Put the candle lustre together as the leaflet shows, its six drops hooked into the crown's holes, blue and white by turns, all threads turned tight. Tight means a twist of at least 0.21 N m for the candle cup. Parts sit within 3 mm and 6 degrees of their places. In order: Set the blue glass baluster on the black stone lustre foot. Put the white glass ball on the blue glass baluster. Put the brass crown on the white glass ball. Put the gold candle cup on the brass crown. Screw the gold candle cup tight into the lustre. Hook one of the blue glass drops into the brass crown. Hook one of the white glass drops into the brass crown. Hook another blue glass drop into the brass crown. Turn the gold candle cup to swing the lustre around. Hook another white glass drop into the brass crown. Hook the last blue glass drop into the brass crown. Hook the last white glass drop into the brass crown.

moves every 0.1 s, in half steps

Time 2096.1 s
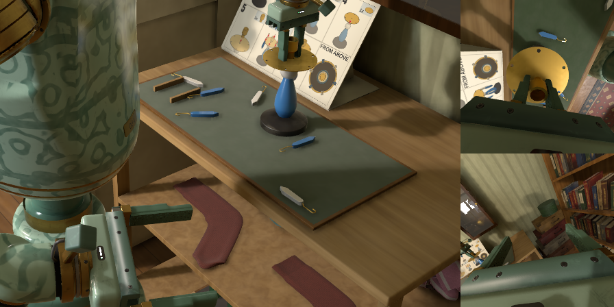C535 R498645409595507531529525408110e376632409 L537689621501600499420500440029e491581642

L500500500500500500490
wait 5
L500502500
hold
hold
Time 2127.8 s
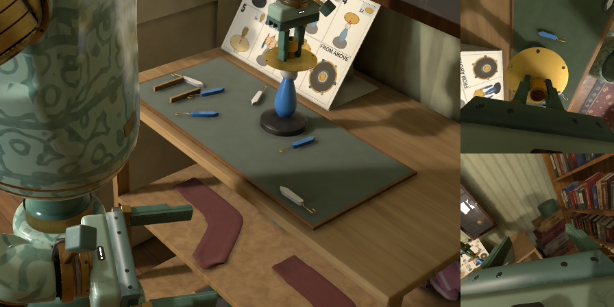C535 R498645409595507531529525408110e376633409 L537689621500600499420500440029e491582642

hold
hold
L498502500500500500515
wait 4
L500500502
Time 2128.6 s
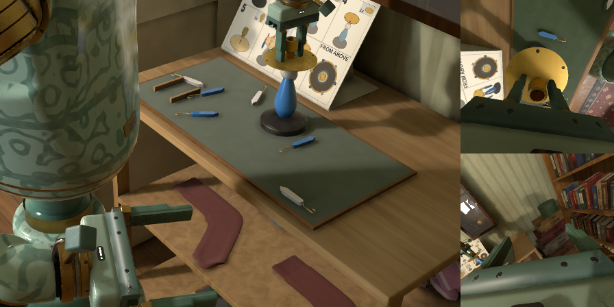C535 R498645409595507531529525408110e376633409 L537689621500600499420500440044e491582642

L500500502500500500460
L500500500500500500460
L500500500500500500464
hold
hold
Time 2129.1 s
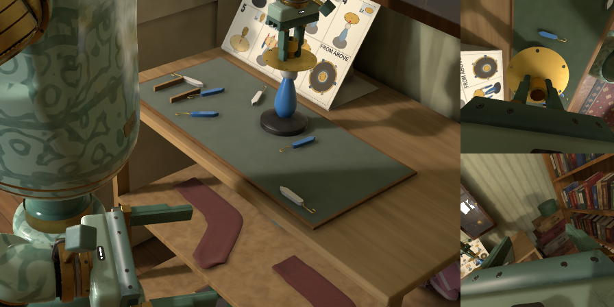C535 R498645409595507531529525408110e376633409 L537689622500600499420500440029e491582642

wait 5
L500502500
hold
hold
L500502500498500500515
L500500500
hold
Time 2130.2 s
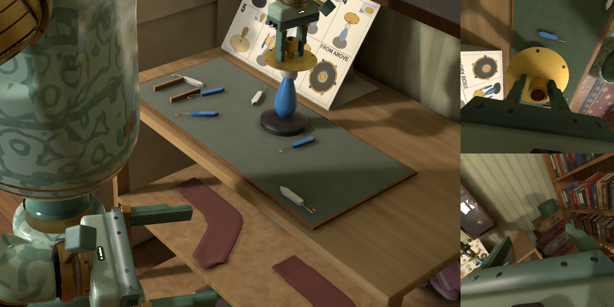C535 R498645409595507531529525408110e376633409 L537689621500600499420499440044e491582642

L500500500500500500500
L500500500500500500460
L500500500500500500460
L500500500500500500471
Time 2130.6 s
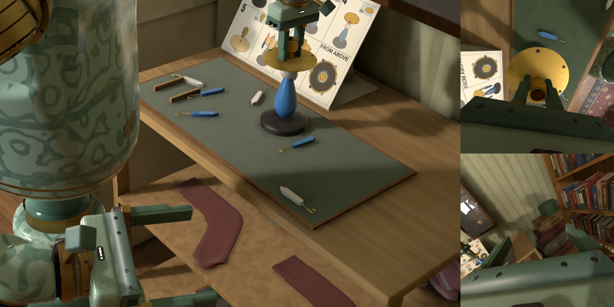C535 R498645409595507531529525408110e376633409 L537689621500600499420499440029e491582642

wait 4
L500502500
hold
hold
L500502500500500500515
hold
L498500500
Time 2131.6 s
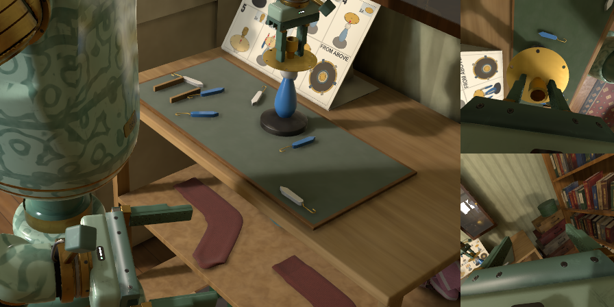C535 R498645409595507531529525408110e376633409 L537689621500600499420500440044e491582642

L498500500
hold
L500500500500500500460
L500500500500500500460
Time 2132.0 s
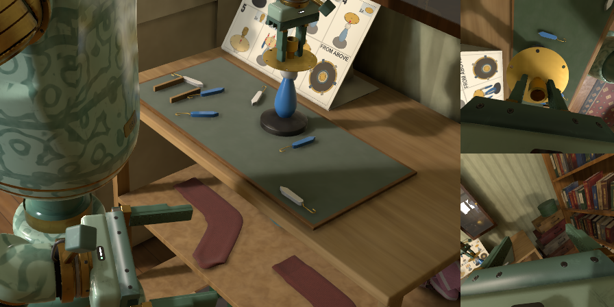C535 R498645409595507531529525408110e376633409 L537689621500600499420500440029e491582642

L500500500500500500461
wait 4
L500502500
hold
hold
L500502500500500500515
hold
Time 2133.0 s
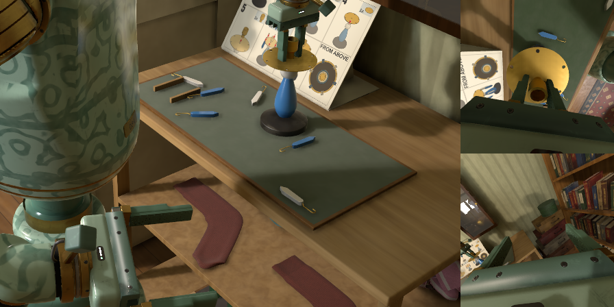C535 R498645409595507531529525408110e376633409 L537689621500600499420500440044e491582642

L498500500
hold
hold
hold
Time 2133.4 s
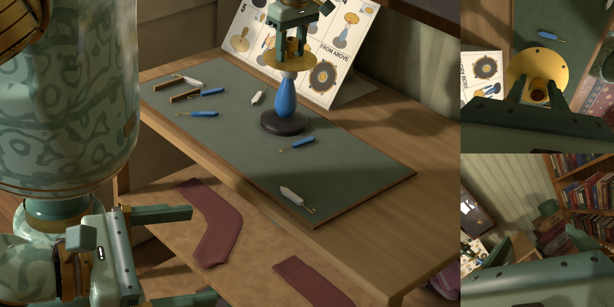C535 R498645409595507531529525408110e376633409 L537689621500600499420500440044e491582642

L500500500500500500460
L500500500500500500460
L500500500500500500471
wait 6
L500502500
hold
hold
hold
